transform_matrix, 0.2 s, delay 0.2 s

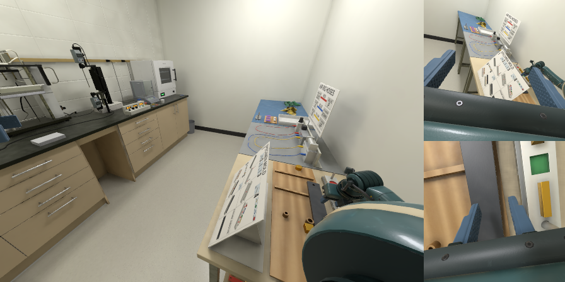R 229 -662 88, 25 -30 -92, -73 -68 2, 42. L 412 139 518, 34 -94 -7, -93 -35 13, 110. Base. Camera 110 -42 598, 78 -40 -49, -46 -89 0
right matrix: 0.636 -0.730 0.250 0.229 -0.667 -0.683 -0.298 -0.662 0.388 0.023 -0.921 0.088; gripper: 0.042
left matrix: 0.144 -0.929 0.340 0.412 -0.021 -0.346 -0.938 0.139 0.989 0.128 -0.070 0.518; gripper: 0.110
base: 0.000 0.000 0.000

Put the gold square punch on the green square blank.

right matrix: 0.631 -0.708 0.318 0.219 -0.622 -0.707 -0.338 -0.566 0.464 0.016 -0.886 0.084
left matrix: 0.144 -0.929 0.340 0.412 -0.021 -0.347 -0.938 0.139 0.989 0.127 -0.070 0.518
